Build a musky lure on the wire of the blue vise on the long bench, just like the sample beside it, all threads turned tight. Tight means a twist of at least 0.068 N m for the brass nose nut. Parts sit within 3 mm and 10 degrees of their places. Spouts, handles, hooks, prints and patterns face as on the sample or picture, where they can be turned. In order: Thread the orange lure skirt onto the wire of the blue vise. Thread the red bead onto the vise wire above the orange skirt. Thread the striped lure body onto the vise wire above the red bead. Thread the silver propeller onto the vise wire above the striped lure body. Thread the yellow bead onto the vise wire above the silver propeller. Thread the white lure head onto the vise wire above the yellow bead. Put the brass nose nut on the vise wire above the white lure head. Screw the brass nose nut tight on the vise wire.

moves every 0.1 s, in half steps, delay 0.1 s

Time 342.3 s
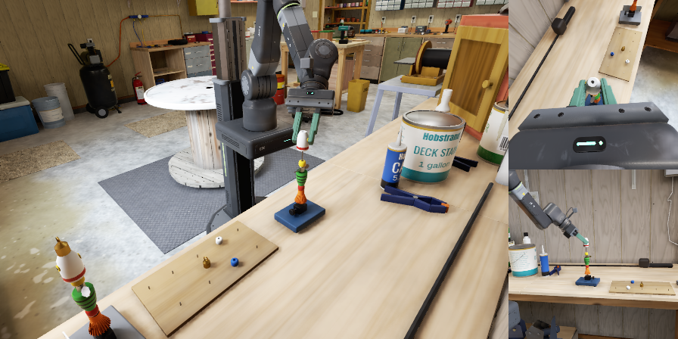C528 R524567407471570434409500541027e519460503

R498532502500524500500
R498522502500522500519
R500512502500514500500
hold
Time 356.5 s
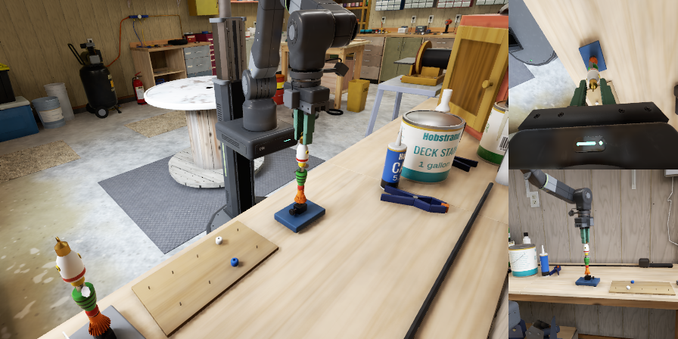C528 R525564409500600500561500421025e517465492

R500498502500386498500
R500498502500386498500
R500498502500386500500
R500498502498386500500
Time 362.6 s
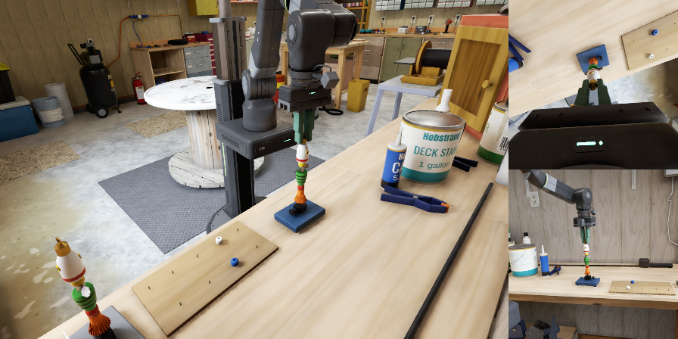C528 R525564408500600500410500457015e517465492

hold
hold
R500498502500500500500
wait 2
R500498502500454500500
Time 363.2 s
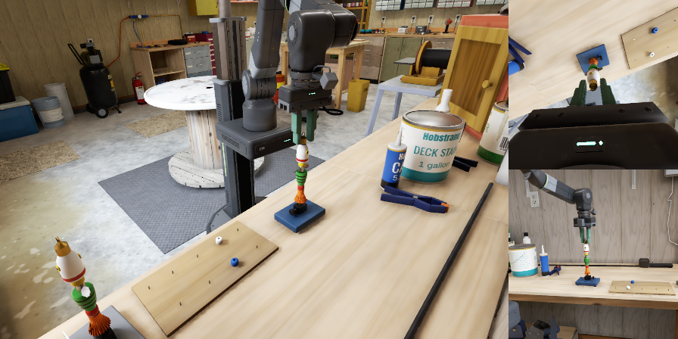C528 R525564408500600500410500457026e517465491

R500498502500406500500
R500500502500388500500
R500500502500386500500
R500498504500386500500
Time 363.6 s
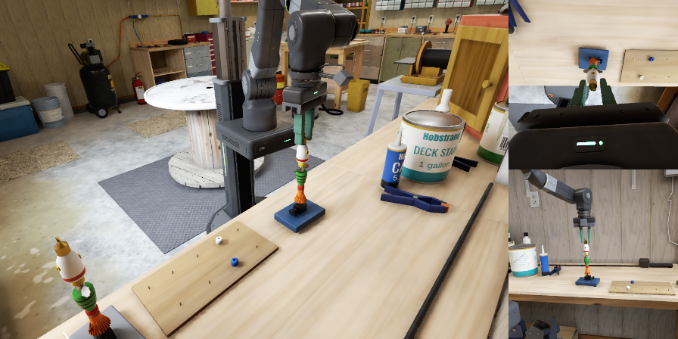C528 R525564408500600500453500412026e517465491

R500498504500386500500
R498498502500386500500
R500498502500386500500
R500498502500386500500
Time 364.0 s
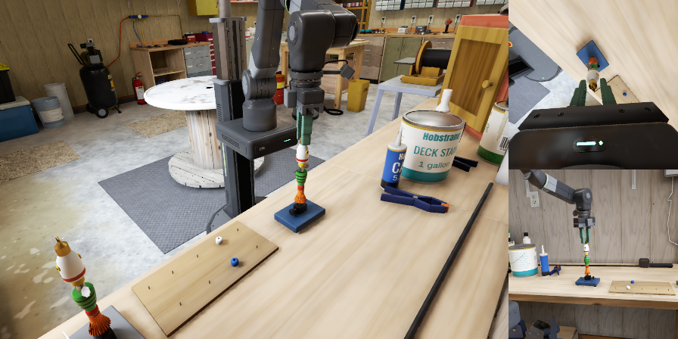C528 R525564408500600500524500403026e517465491

R500498502500386500500
R500498502500386500500
R500498502500386500500
R500498502500386500500
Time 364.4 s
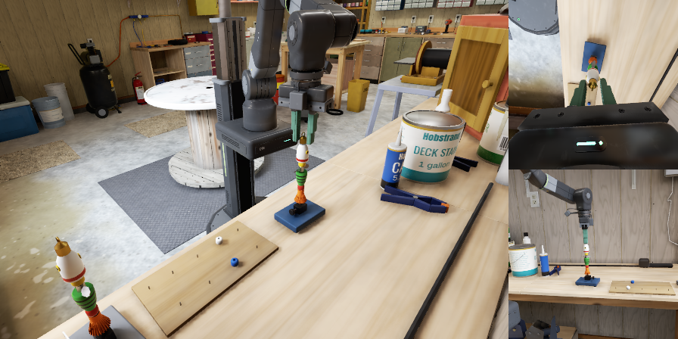C528 R525564408500600500593500462026e517465491

R500498502500386500500
R500498504500386500500
R500498504500386500500
R500498502500386500500
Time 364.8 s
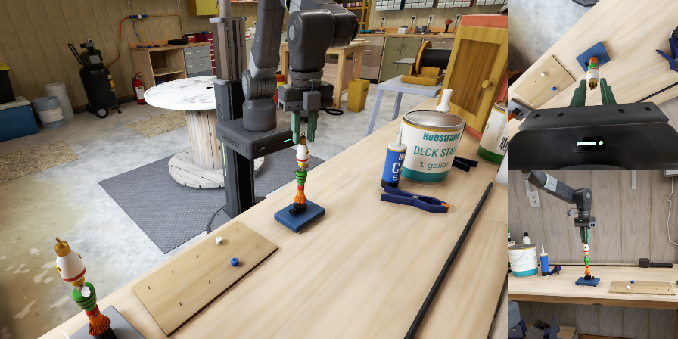C528 R525564408500600500594500534026e517465491

R500498502500386500500
R500498502500386500500
R500498502500384500500
R500498502500384500500
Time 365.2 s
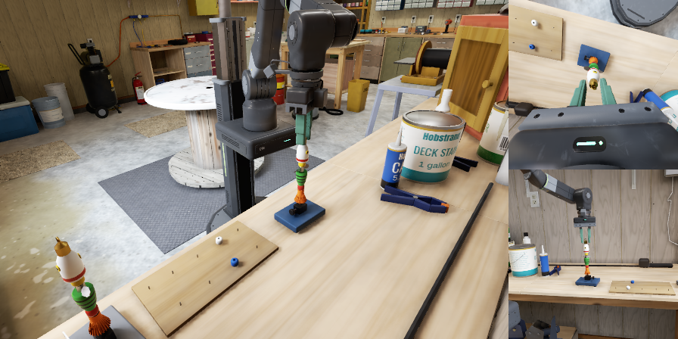C528 R525564408500600500528500596026e517465491

R500498502500386500500
R500498502500386500500
R500498502500386500500
R500498502500386498500
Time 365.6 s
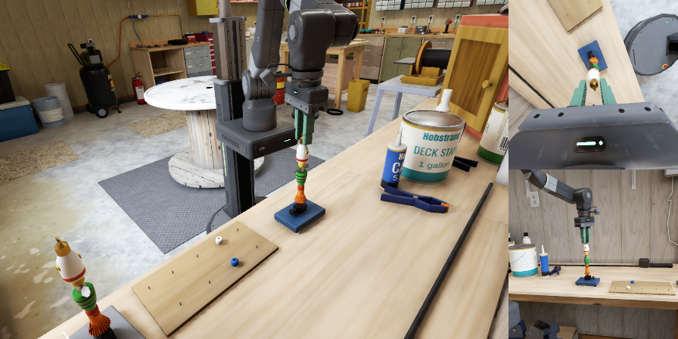C528 R525564408500600501447499585026e517465491

R500498502498386498500
R498498502498386500500
R500498504500392500500
R500498504500418500500
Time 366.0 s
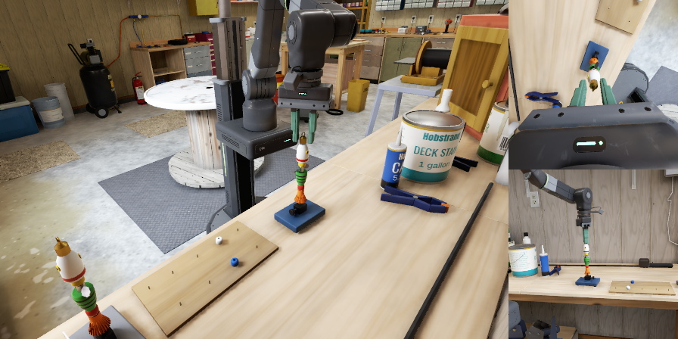C528 R525564408500600500404500528026e517465491

R500498502500450500500
R500498502500476500500
hold
hold
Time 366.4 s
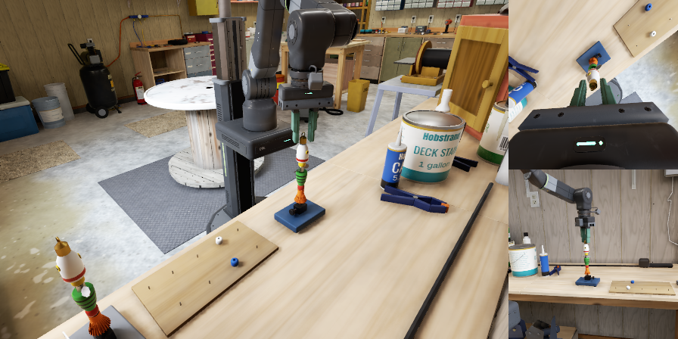C528 R525564408500600500401500485026e517465491

R500498502500502500482
hold
hold
hold
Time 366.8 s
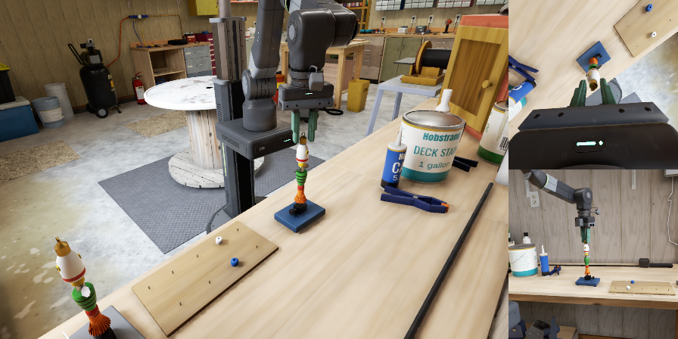C528 R525564408500600501401500486024e517465491

hold
hold
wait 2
R500500504498546500500
R500500504498592500500
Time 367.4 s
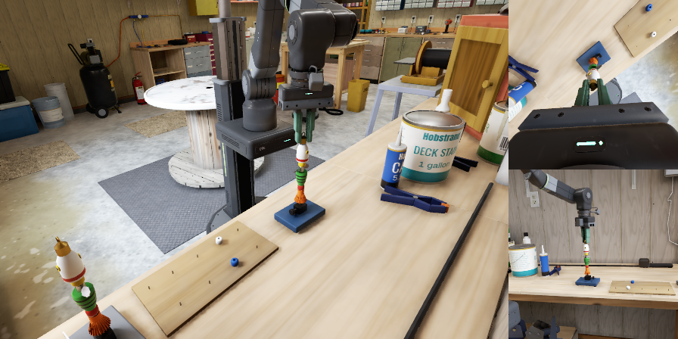C528 R525564408500600500401500489014e517465491

R500500504500612500500
R500500504500614500500
R502500502500614500500
R502500502500614500500
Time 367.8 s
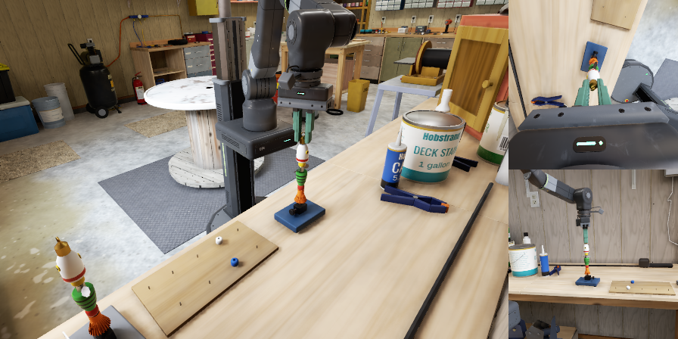C528 R525564408500600500417500556014e517465492

R502500502500614500500
R502500502500614500500
R502500502500614500500
R502500502500614500500
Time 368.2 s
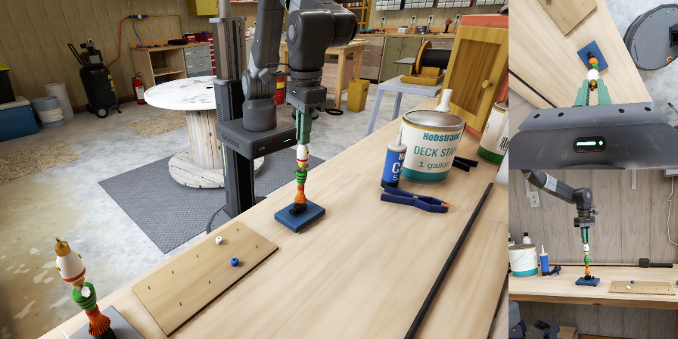C528 R525564408500600500497500600014e517465491

R502500502500614500500
R502500500500614500500
R502500500498614500500
R502500500498616500500
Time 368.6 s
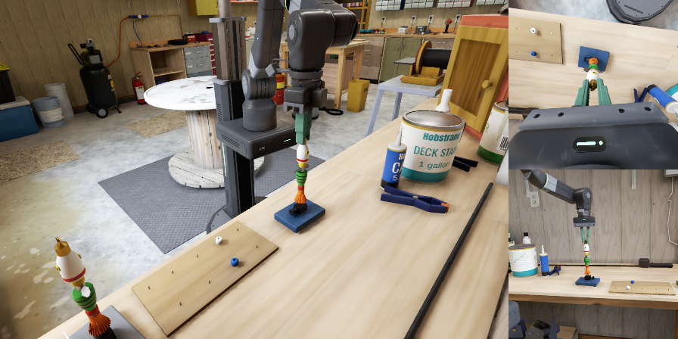C528 R525564409500600501572500570014e517465491

R500500500498616498500
R500500500500614500500
R500500500500614500500
R500500498498614500500
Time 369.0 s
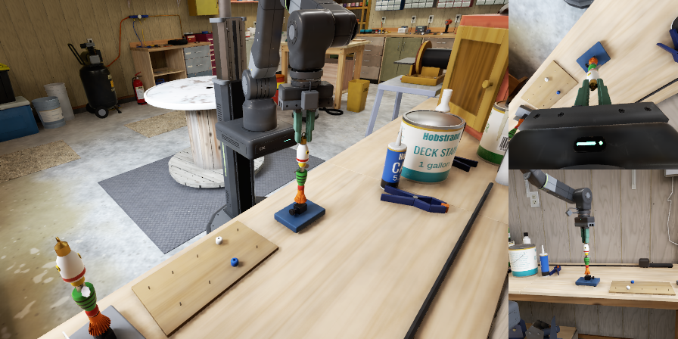C528 R525564409500600500600500503014e517465491

R500500498498614500500
R498500498500614500500
R498500498500614500500
R498500500498614500500
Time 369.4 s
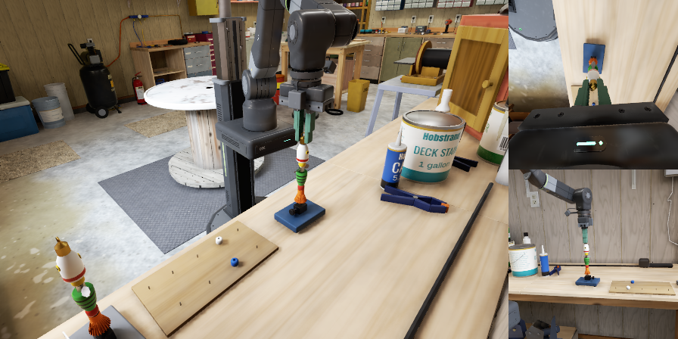C528 R525564409500600501562500421014e517465491

R498500500500614500500
R498500500500614500500
R498500500500614502500
R498500500500614502500
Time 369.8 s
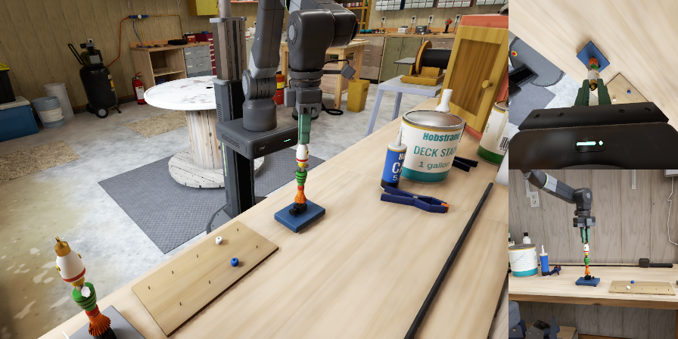C528 R525564409501600500493500400014e517465491

R498500502500616500500
R498500502500610500500
R498500502500582500500
R498500502500550500511
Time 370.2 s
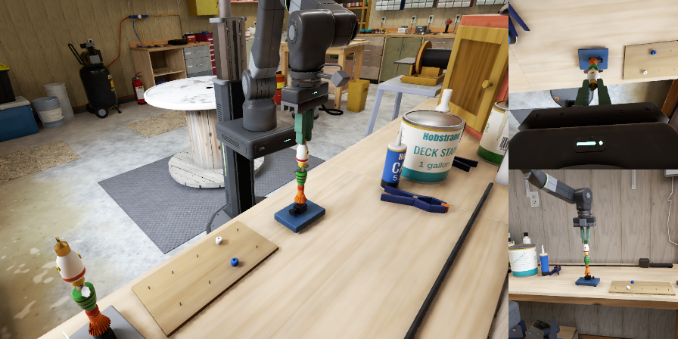C528 R525564408500600500417500444014e517465491

R498500502500522500500
hold
R500500502500500500500
hold
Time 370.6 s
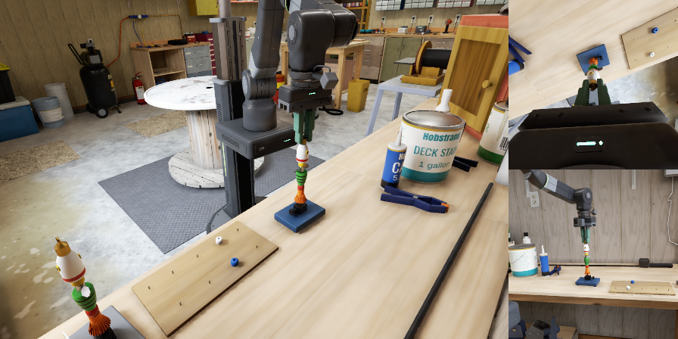C528 R525564408500600500410500457016e517465491

hold
R500498504
hold
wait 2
R500498502500454500500
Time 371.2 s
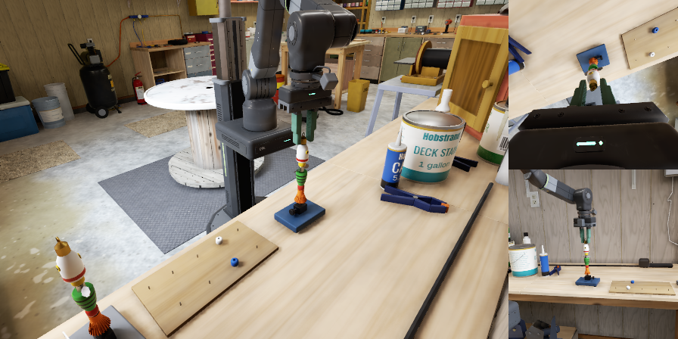C528 R525564408500600500410500457025e517465491

R500498502500408500500
R500498502498388500500
R500498502498386500500
R500498502500386500500
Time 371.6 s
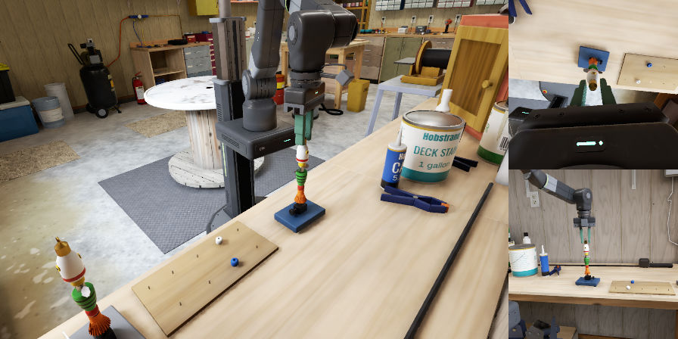C528 R525564408500600500453500412025e517465491

R500498502500386500500
R500500502500386500500
R498498504500386500500
R500498502500386500500
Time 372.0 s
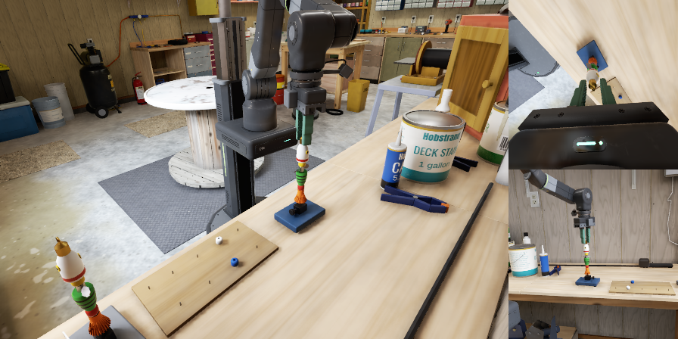C528 R525564408500600500544500410025e517465491

R500498502500386500500
R500498502500384500500
R500498504500384500500
R500498502500386500500
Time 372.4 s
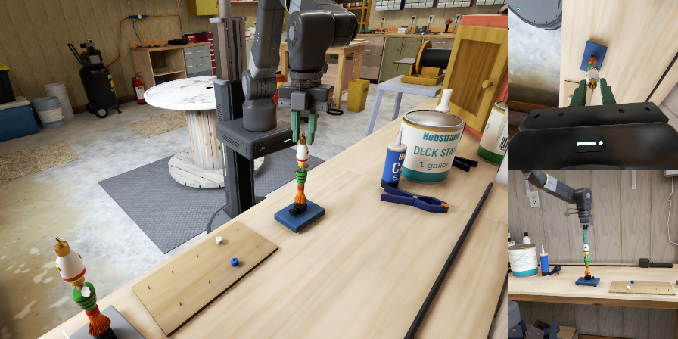C528 R525564408500600500596500473025e517465491

R500498502500386500500
R500498502500386500500
R500498502500386500500
R500498502500386500500
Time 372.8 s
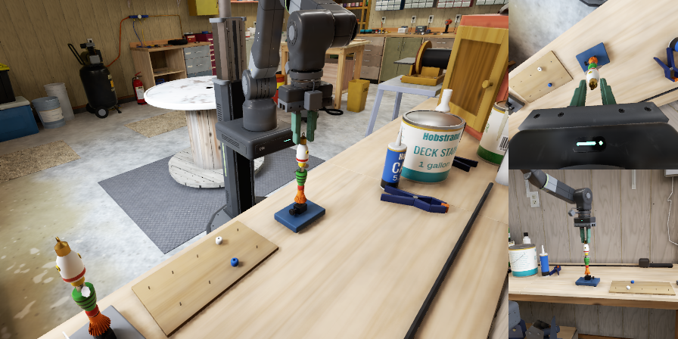C528 R525564408500600500585500553025e517465491

R500498502500386500500
R500498504500386500500
R500498504498386500500
R500498502498386500500
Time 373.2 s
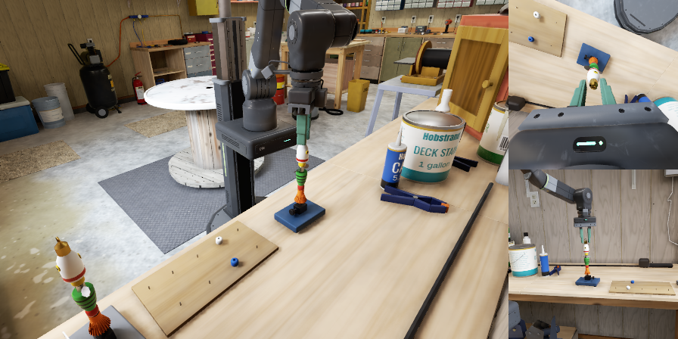C528 R525564408500600500527500596025e517465491

R500498502500386500500
R500500502500386500500
R500500502500386500500
R500498502500386500500
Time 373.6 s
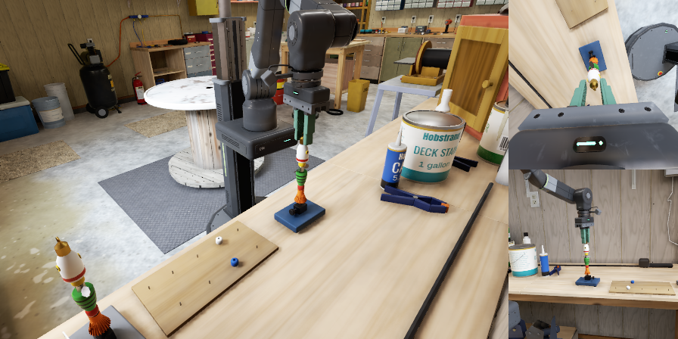C528 R525564408500600500438500579025e517465491

R500498502500386500500
R500498502500386500500
R500498504500392500500
R500498502500418500500
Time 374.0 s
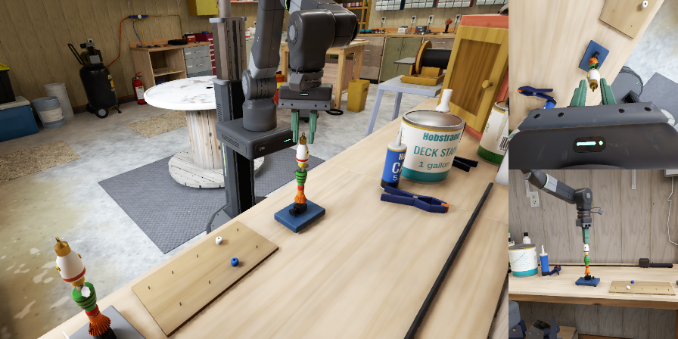C528 R525564408500600500400500509025e517465491

R500498502500450500500
R500498502500478498500
hold
R498498502498500500500
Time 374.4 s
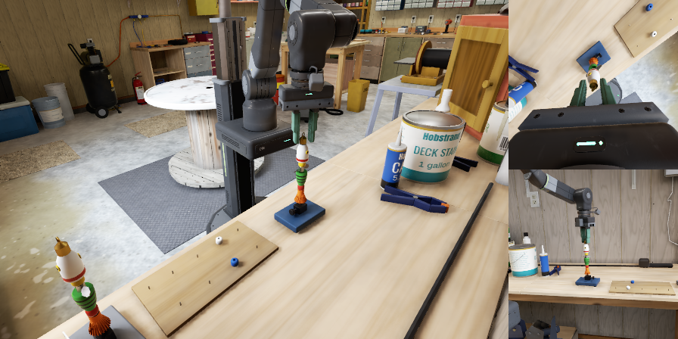C528 R525564408500600501401501486025e517465491

R500498502498500500482
R500498504500500500500
hold
hold
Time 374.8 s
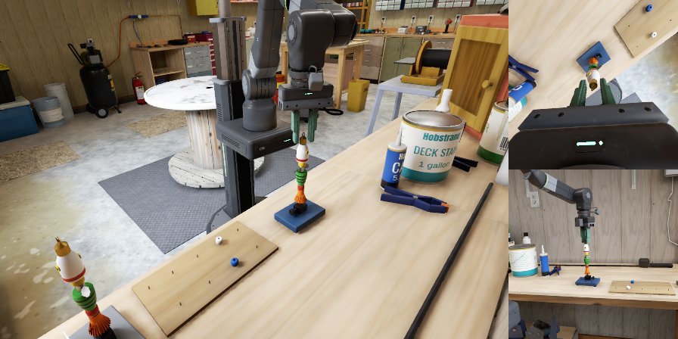C528 R525564408500600500401500486015e517465492

hold
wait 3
R500500502500546500507
R500500502500594500500
R500500502500612500500
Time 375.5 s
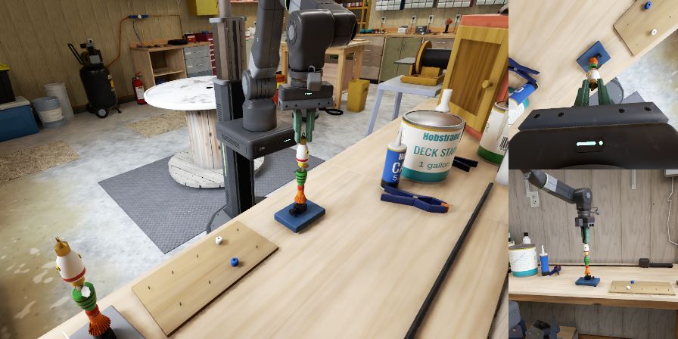C528 R525564408500600500400500498015e517465491

R500500502500614500500
R500500502500614500500
R500500502500614500500
R502500502500614500500
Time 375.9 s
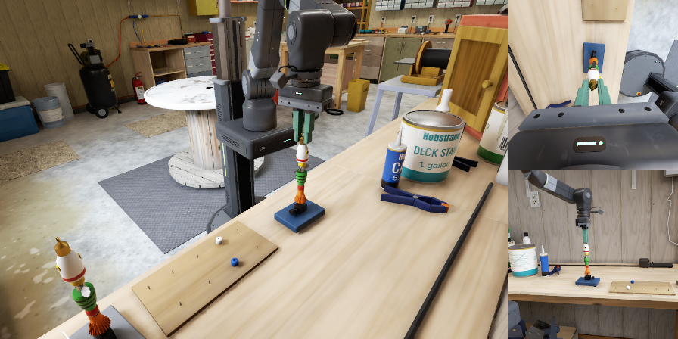C528 R525564408500600500439500579015e517465492

R502500502500614500500
R502500500500614500500
R502500500500614500500
R500500500500614500500
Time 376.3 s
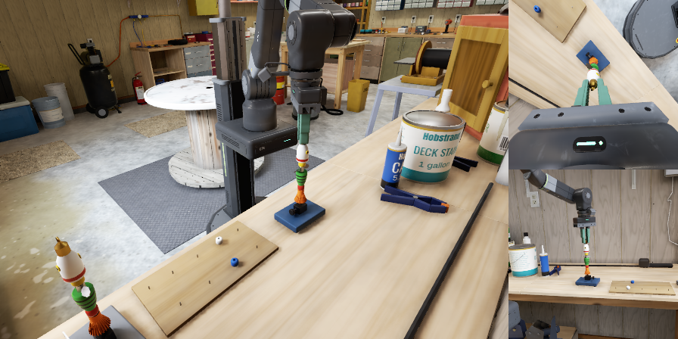C528 R525564409500600500507500600015e517465492

R500500502500614500500
R500500502500614500500
R502500500500614500500
R502500500500614500500
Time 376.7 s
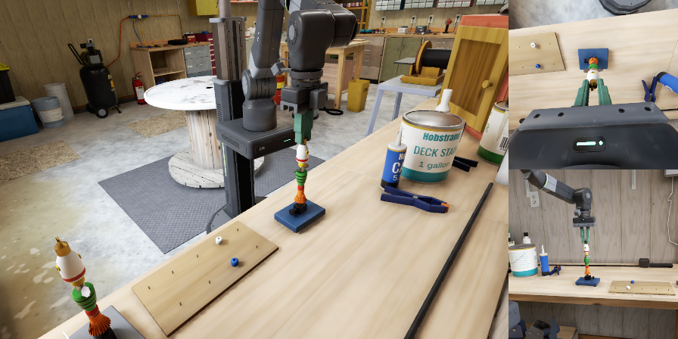C528 R525564409500600500579500561015e517465492

R500500500500614500500
R500500500498616500500
R500500500498616500500
R500500500498614500500
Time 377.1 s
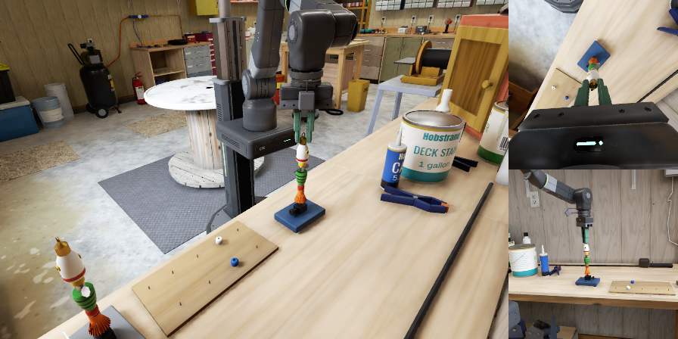C528 R525564409500600501598500482015e517465491

R500500500500614500500
R500500500500614500500
R500500500498614500500
R500500500498614500500
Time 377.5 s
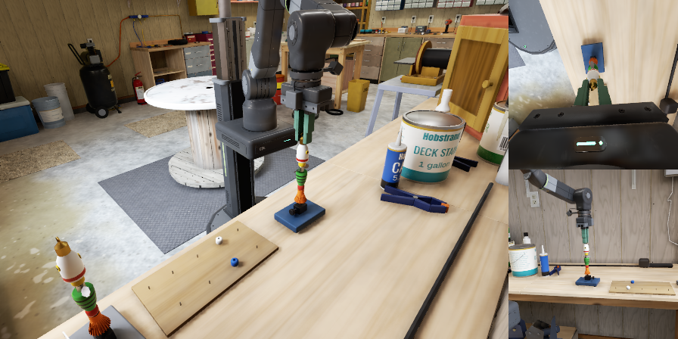C528 R525564409500600501553501415015e517465491

R500500500500614500500
R500500500500614500500
R500500500498614500500
R500500500498608500500
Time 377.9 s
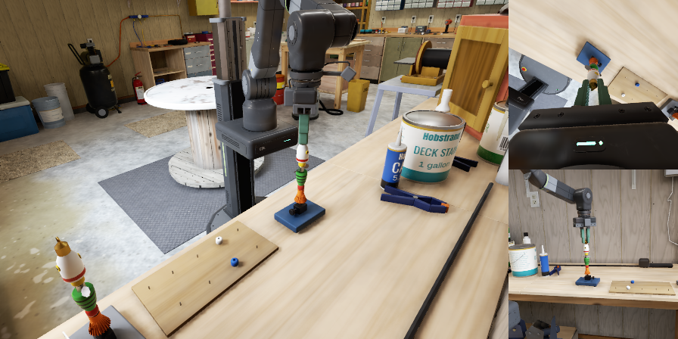C528 R525564409500600501462501407015e517465491

R500500500500594500500
R500500502500558500500
hold
hold
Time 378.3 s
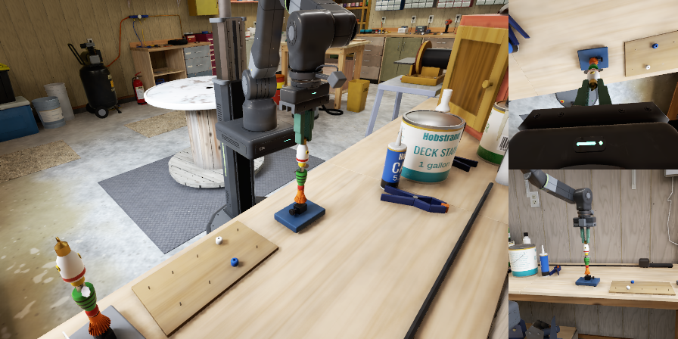C528 R525564408500600500419500441015e517465491

hold
R500500502500500500510
hold
hold
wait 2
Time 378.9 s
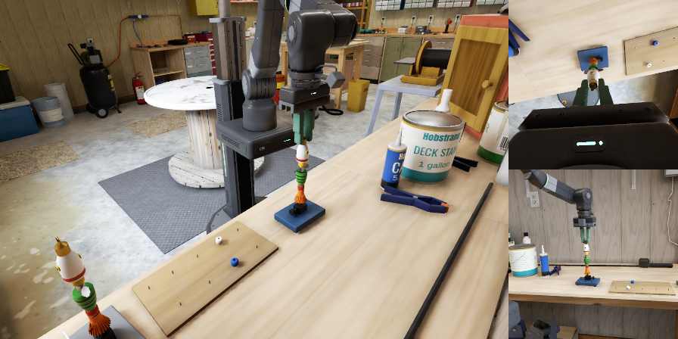C528 R525564408500600500419501441025e517465491

hold
R498498502498474500500
R500498502498430500500
R500498502500398500500
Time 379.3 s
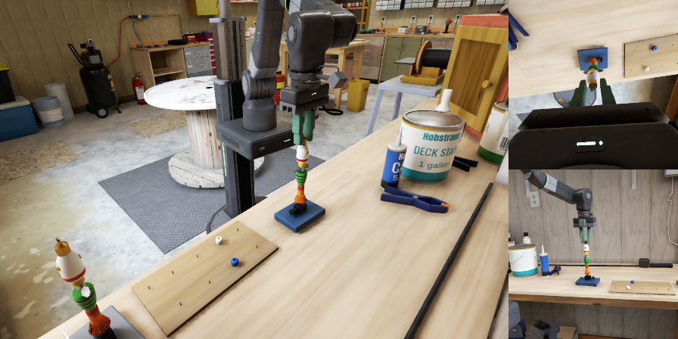C528 R525564408500600500435500424025e517465491

R500496502500388500500
R500498502500386500500
R500498502500386500500
R500498502500386500500
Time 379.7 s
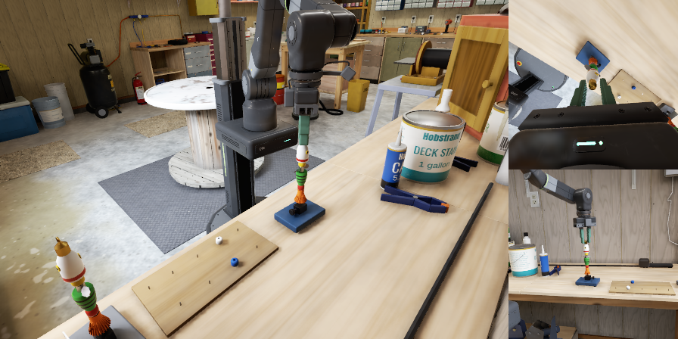C528 R525564408500600500502500400025e517465491

R500496502500386500500
R500498504500386500500
R500498504500386500500
R500498502500386500500
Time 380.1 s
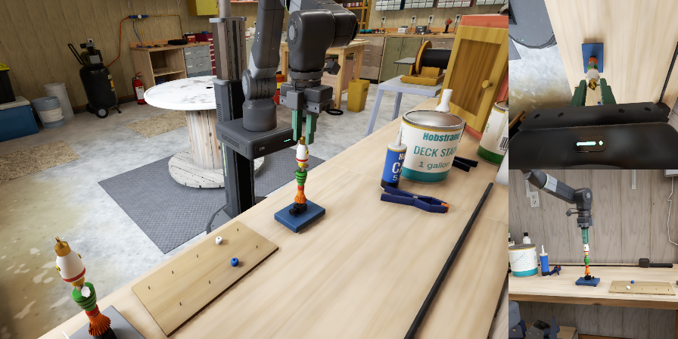C528 R525564408500600500582500442025e517465491

R500498502500386500500
R500498502500386500500
R500498502500386500500
R500496502500400500500
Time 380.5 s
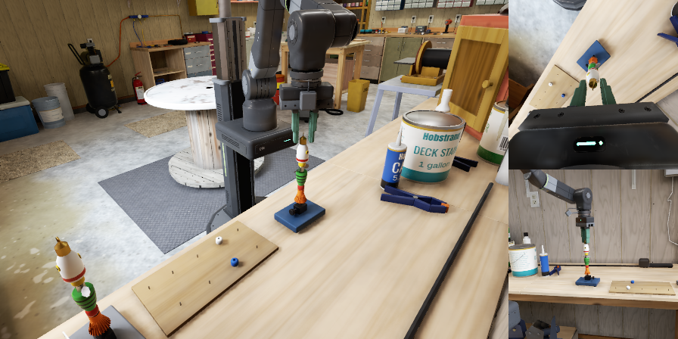C528 R525564408500600500598500522025e517465491

R500498502500424500500
R500498502500454500500
R500498502500480500500
hold
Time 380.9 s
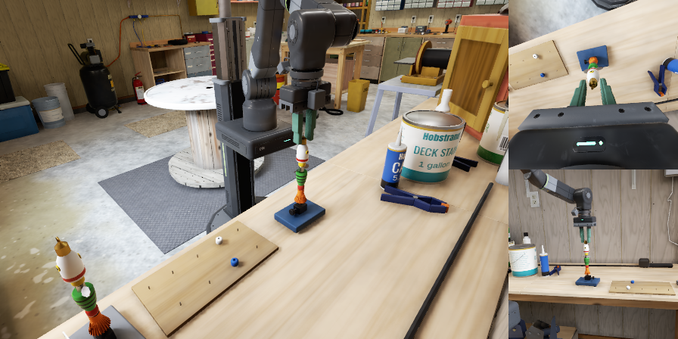C528 R525564408500600500583500556025e517465491

hold
R500500504498500500497
hold
R500498502500500500500
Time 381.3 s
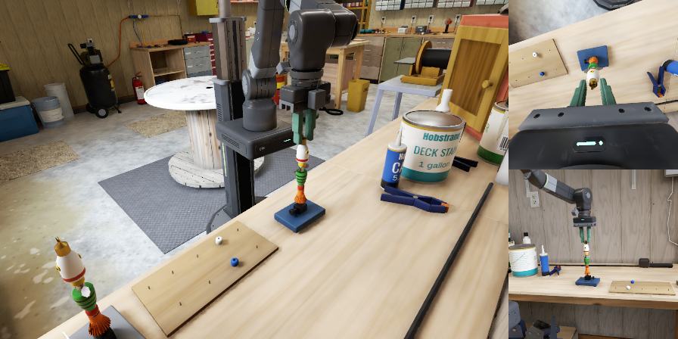C528 R525564408500600500582500557025e517465492

hold
R500498502500500500497
hold
R500498504500500500497
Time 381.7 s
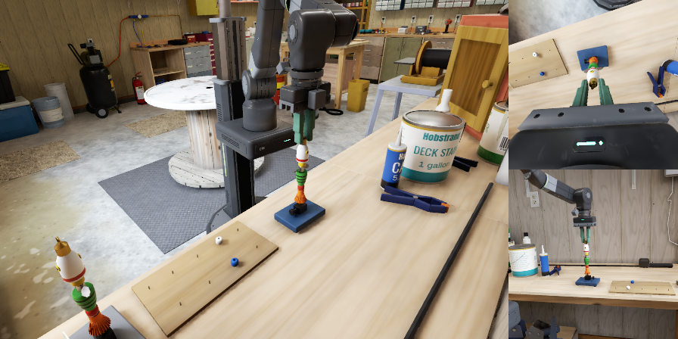C528 R525564408500600500582500557019e517465492

hold
R500500502500500500497
hold
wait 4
R500500502500546500500
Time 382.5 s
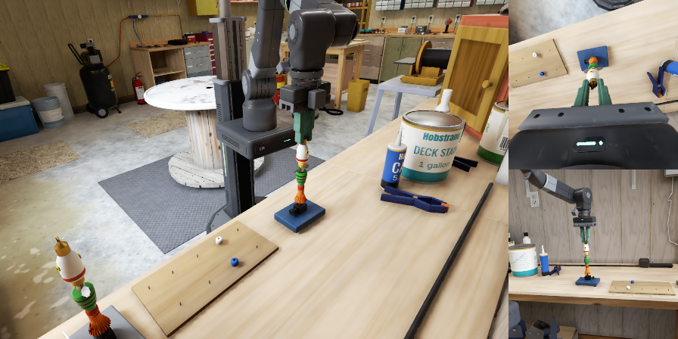C528 R525564408500600500582500557015e517465491

R500500502500594500500
R500500502500614500500
R500500502498614500500
R500500502498614500500
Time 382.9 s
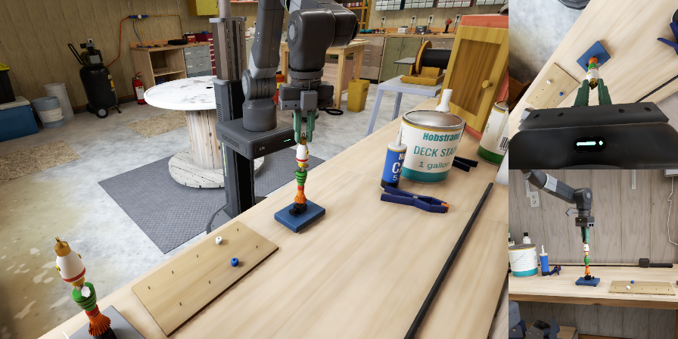C528 R525564408500600500599500486015e517465491

R500500502500614500500
R500500502500614500500
R502500502500614500500
R502498502498614500500
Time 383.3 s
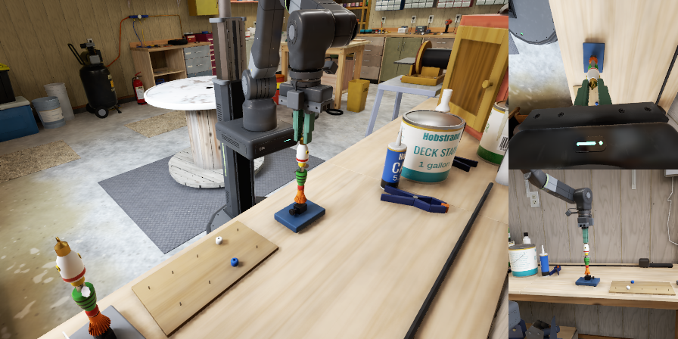C528 R525564408499600500565501424016e517465491

R502498502498616500500
R502498502498616500500
R500498500500614498500
R500498500500614498500
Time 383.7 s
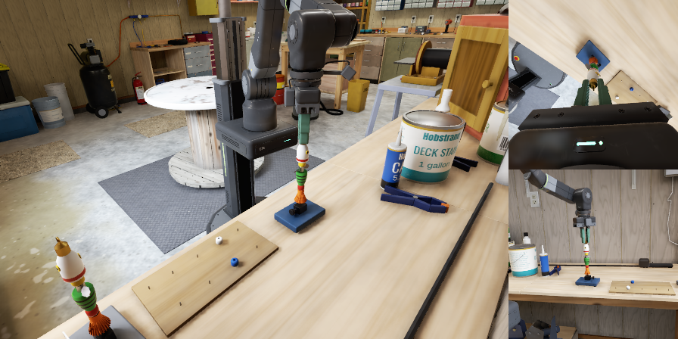C528 R525564409500600500486500401015e517465491

R500500500498610500500
R500498500498588502500
R500498502500562500500
R500498502500534500500
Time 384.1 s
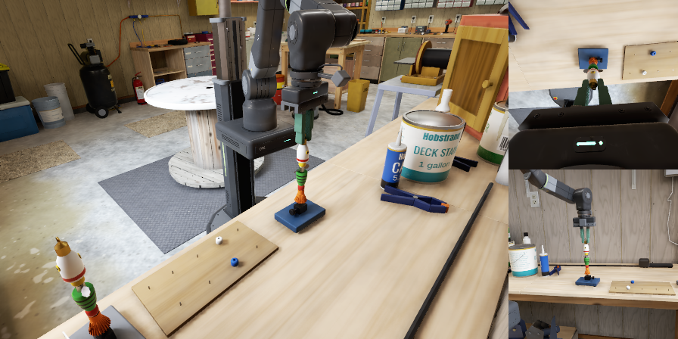C528 R525564408500600500423500437016e517465491

hold
hold
hold
R498500502500502500493
R498500502500504500500
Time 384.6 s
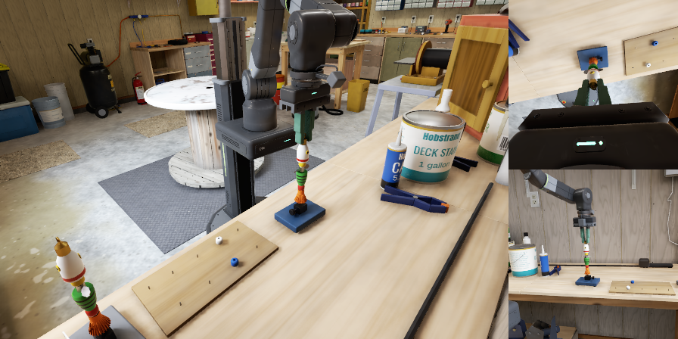C528 R525564408500600500419500441015e517465491

R498500502500508500500
R500502502498514500500
R500502502498522500500
R500502502500528500500
